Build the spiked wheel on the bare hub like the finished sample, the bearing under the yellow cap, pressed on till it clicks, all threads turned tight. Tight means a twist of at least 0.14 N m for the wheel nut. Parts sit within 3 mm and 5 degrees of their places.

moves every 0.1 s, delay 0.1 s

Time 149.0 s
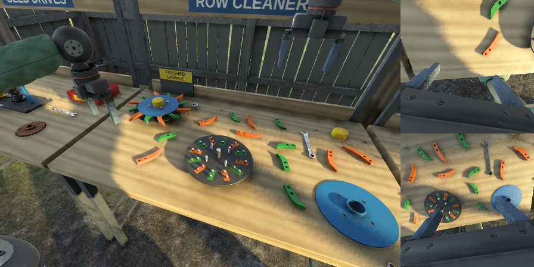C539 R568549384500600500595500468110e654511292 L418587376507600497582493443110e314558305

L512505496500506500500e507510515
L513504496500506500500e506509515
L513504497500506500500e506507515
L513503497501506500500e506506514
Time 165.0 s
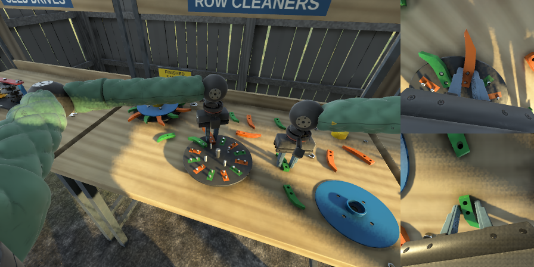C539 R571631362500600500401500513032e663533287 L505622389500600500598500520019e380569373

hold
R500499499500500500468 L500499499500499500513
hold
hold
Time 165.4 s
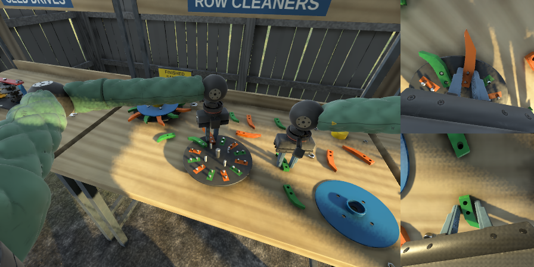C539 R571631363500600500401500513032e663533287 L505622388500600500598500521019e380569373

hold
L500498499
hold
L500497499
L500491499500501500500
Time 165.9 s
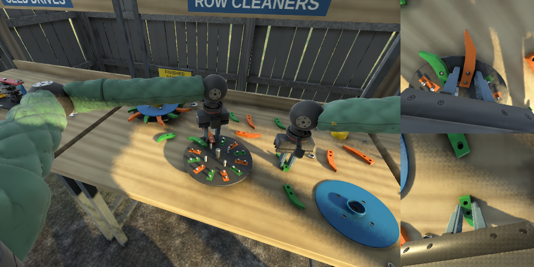C539 R571631362500600500401500513019e663533287 L505622389500600500598500521032e380569373

L499485499500504500500
L493483501501509500500
R500497499 L487485504501514500500
R500489499 L483488506500517500500
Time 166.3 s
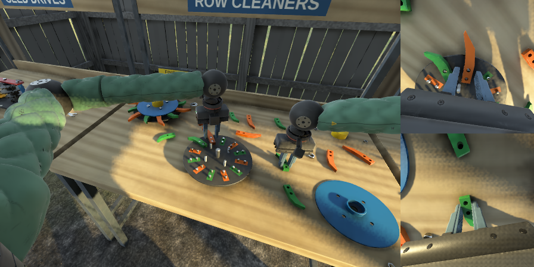C539 R571631362500600500401500513019e663533287 L504617389500600500599500514032e379567373

R497480501 L480491506500519500500
R485472506500502500500e489488512 L479495506500519500500
R470469512500504500500e479484524 L478497507500518500500
R459473518500505500500e471487534 L478498508500518500500
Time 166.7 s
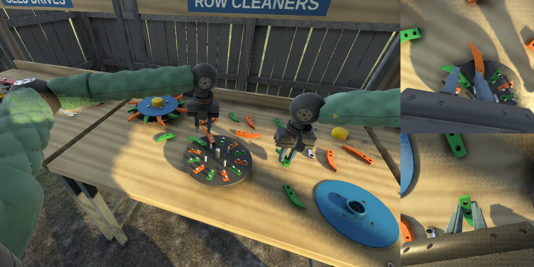C539 R570625363500600500401500513019e662529288 L497614391500600501600500491032e372566369

R453481521500505500500e465491540 L478499508500518500500
R450489521500505500500 L479499507500518500500
R450493521501505500500 L480499506500518500500
R450496521501505501500 L480498506500518500500
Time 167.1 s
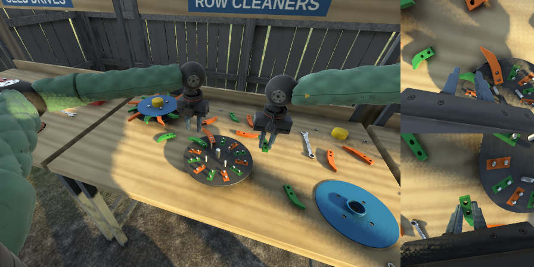C539 R550615373501600500402501521019e648523302 L487614395500600500592500461032e365565365

R451497521500505501500e458504538 L480498506500518501500
R451498521500505500500e455503537 L479498506500519501500
R455499519501504500500e458505532 L480498506501518500500
R465503514501503500500e467509525 L480498506501518500500
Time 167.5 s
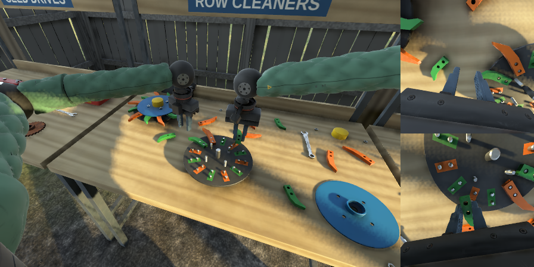C539 R528615382500600499404501529019e631523318 L478614399500600500578500437032e358565360

R479504508501502501500e479510516 L480498506500518500500
R491503503 L480498506500518500500
L481499506500518500500
R501498499500500500500 L481502506500518501500e490499492
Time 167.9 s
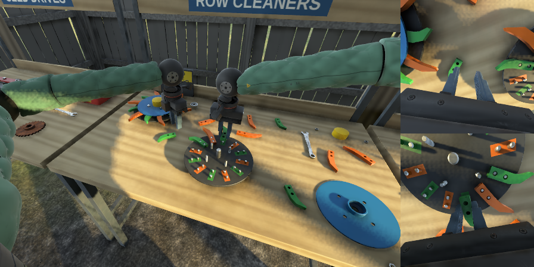C539 R518616387500600500405500532019e622524324 L469614402501600500558500418032e352564355

L482505506500517501500
L488506504500513500500
L494507501500508500500
L498503500501504500500
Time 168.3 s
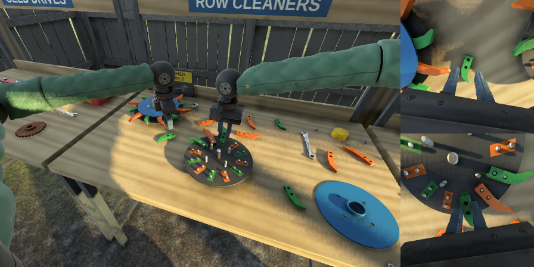C539 R518617387500600500405500532019e622524325 L462616405500600500538500407032e347564351

L500500499
hold
hold
R501503499 L501504498
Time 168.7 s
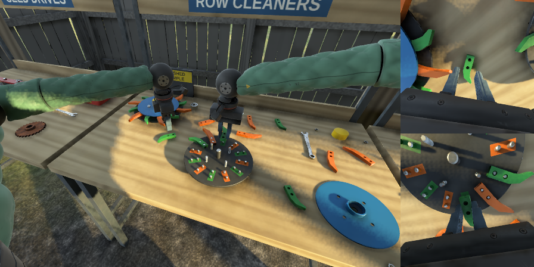C539 R518617387500600500405500532019e622524325 L461618405500600501532500405032e347565350

R501507499 L502510497500501500500
R501510499 L502517497
R501509498 L502521499
R501506498 L501520499
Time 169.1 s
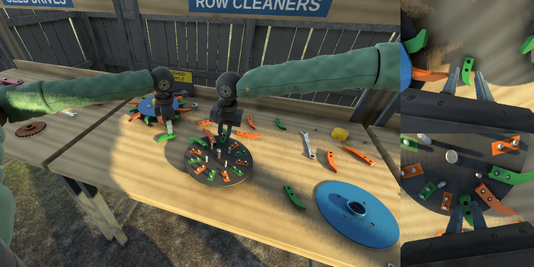C539 R518620387500600500405500532019e622526325 L462623404500600500532500405032e347566351

R501506499 L500516499
R500501499 L500509499
L501505499
hold
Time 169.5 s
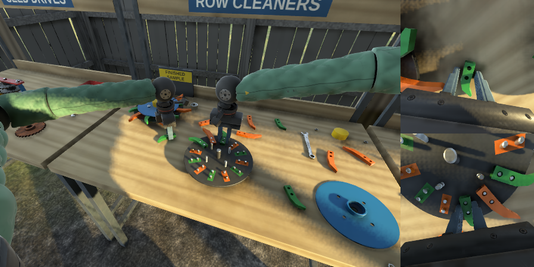C539 R518622387500600500405500532019e622527325 L462630404500600500532500405032e347569350

L501499498
hold
hold
R501499499500500500513 L500498499500500500468
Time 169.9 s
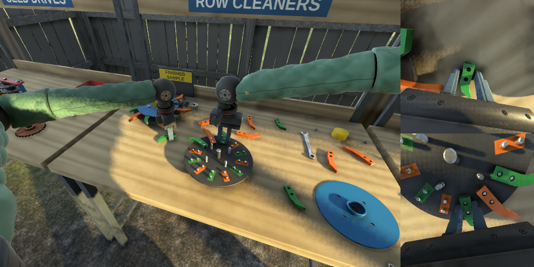C539 R518622387500600500405500532019e622527326 L462631404500600500532500405032e347570350

hold
hold
hold
hold
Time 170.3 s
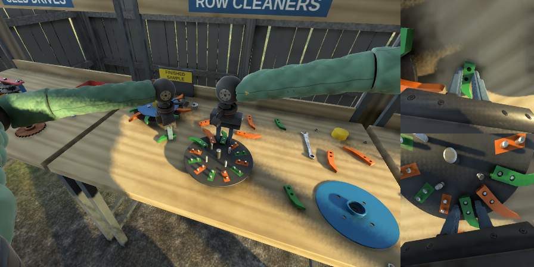C539 R518622387500600500405500532032e622527326 L462631404500600500532500405019e347569350

hold
R500497499 L501497499
R501489499 L501491499
R505481501500499500500 L502483497e505494505
R519479510500498500500 L507474488500501501500
R534481519500496500500 L513469479500502501500
